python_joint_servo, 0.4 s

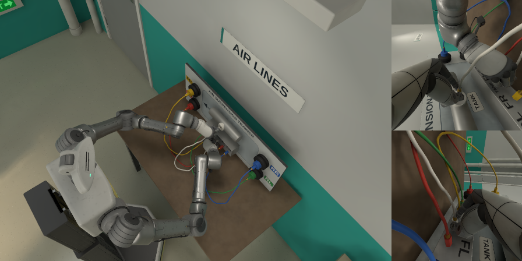R joints 39 23 -44 86 51 -36 -74, 761 -8 864, 78 15 -60, -19 98 1, 0, tips 17 39 132, 17 62 137, 7 49 68, -11 46 60. L joints 47 25 -44 100 31 -51 -42, 755 -10 1019, 82 -1 -58, 1 100 0, 2, tips 16 -36 135, 17 -59 136, 7 -48 68, -11 -47 60. Torso joints 761. Base. Camera 131 -603 2493, 31 39 -87, 80 -61 1
right.servo_j([0.687, 0.401, -0.761, 1.495, 0.894, -0.632, -1.293])
right.gripper.move(0.000)
right.move_thumb(0.017, 0.039, 0.132)
right.move_index(0.017, 0.062, 0.137)
right.move_middle(0.007, 0.049, 0.068)
right.move_ring(-0.011, 0.046, 0.060)
left.servo_j([0.823, 0.434, -0.770, 1.751, 0.536, -0.895, -0.738])
left.gripper.move(0.002)
left.move_thumb(0.016, -0.036, 0.135)
left.move_index(0.017, -0.059, 0.136)
left.move_middle(0.007, -0.048, 0.068)
left.move_ring(-0.011, -0.047, 0.060)
torso.move(0.761)
base.move(0.000, 0.000, 0.000)

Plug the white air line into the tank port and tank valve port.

right.servo_j([0.689, 0.401, -0.762, 1.490, 0.901, -0.630, -1.298])
right.move_thumb(0.020, 0.070, 0.118)
right.move_index(0.026, 0.019, 0.112)
left.servo_j([0.852, 0.441, -0.775, 1.690, 0.594, -0.846, -0.787])
left.gripper.move(0.000)
left.move_thumb(0.023, -0.076, 0.115)
left.move_index(0.026, -0.019, 0.113)
